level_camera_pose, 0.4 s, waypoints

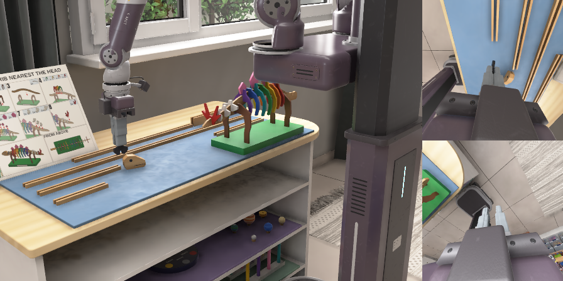R 527 271 1758, 0 100 0, 95 0 31, 16. L -246 419 1283, -2 100 -1, -59 0 81, 5. Base. Camera 1280, -1 31 95, 100 2 0
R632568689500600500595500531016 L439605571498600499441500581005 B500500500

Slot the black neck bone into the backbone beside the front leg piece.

L463589593500600499465500594000
